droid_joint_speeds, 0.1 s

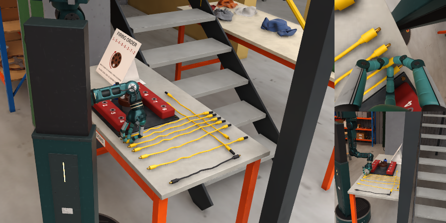R joints 69 -8 105 -32 -85 -140, 98 -237 881, -18 27 -95, 44 88 17, 15, tips 0 -13 150, 15 8 152, -15 9 151. Torso joints 821. Base. Camera -1489 -390 1952, 87 -1 -50, 2 -100 6

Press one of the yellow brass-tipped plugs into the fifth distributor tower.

[-0.05, -0.07, 0.11, -0.04, -0.26, -0.12, 0.95, 0.000, 0.000, 0.000, 0.000, 0.000, 0.000, 0.000, 0.000, 0.000, 0.000, 0.000, 0.000, 0.00]
